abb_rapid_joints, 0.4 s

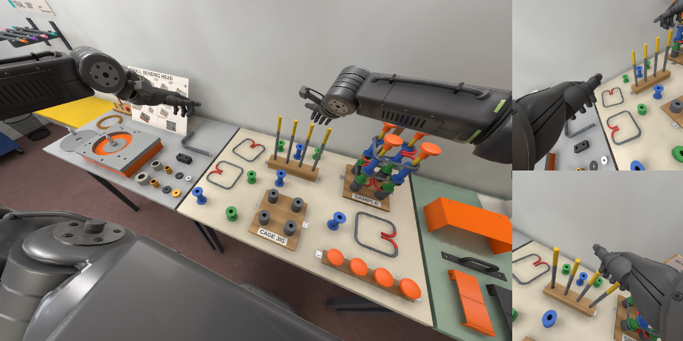R joints 105 14 -104 84 71 -59 87, 606 54 312, 1 27 -96, 100 -5 0, 0, tips 54 81 67, 19 68 89, 4 70 93, -11 66 89, -26 57 76. L joints 36 110 -32 119 107 -47 25, 427 387 347, 1 -28 -96, -100 -4 1, 0, tips 54 -81 67, 19 -68 88, 4 -71 94, -11 -66 89, -26 -58 77. Torso joints 799. Base. Camera 124 32 643, 58 25 -78, 40 -92 0
T_ROB_R: MoveAbsJ [105.4,14.4,-103.9,84.4,71.2,-58.6,87.3], vmax, fine, tool0;
T_ROB_R: g_MoveTo 0.0;
T_ROB_R: Set_thumb [54.2,80.6,66.9];
T_ROB_R: Set_index [19.0,68.0,88.5];
T_ROB_R: Set_middle [4.0,70.4,93.3];
T_ROB_R: Set_ring [-11.3,66.2,88.8];
T_ROB_R: Set_little [-26.5,57.4,76.4];
T_ROB_L: MoveAbsJ [35.5,109.5,-32.2,119.2,106.6,-46.7,25.3], vmax, fine, tool0;
T_ROB_L: g_MoveTo 0.0;
T_ROB_L: Set_thumb [54.1,-80.6,66.9];
T_ROB_L: Set_index [19.0,-67.9,88.1];
T_ROB_L: Set_middle [4.1,-71.0,93.6];
T_ROB_L: Set_ring [-11.2,-66.2,89.1];
T_ROB_L: Set_little [-26.3,-57.7,76.6];
Set_torso [798.7];
Set_base [0.0,0.0,0.0];

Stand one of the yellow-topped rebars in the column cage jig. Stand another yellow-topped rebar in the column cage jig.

T_ROB_R: MoveAbsJ [100.4,21.3,-99.4,86.8,65.6,-44.9,98.1], vmax, fine, tool0;
T_ROB_R: Set_thumb [53.5,80.6,67.0];
T_ROB_R: Set_index [19.0,67.8,88.5];
T_ROB_R: Set_middle [4.0,70.3,93.2];
T_ROB_R: Set_ring [-11.4,66.2,88.8];
T_ROB_R: Set_little [-26.2,57.1,76.2];
T_ROB_L: MoveAbsJ [32.0,92.6,-32.2,110.3,108.0,-40.9,29.5], vmax, fine, tool0;
T_ROB_L: Set_thumb [53.6,-81.0,66.2];
T_ROB_L: Set_index [19.0,-67.8,88.1];
T_ROB_L: Set_middle [4.1,-70.8,93.6];
T_ROB_L: Set_ring [-11.2,-66.0,89.1];
T_ROB_L: Set_little [-27.0,-57.7,77.0];
Set_base [0.0,0.1,0.0];
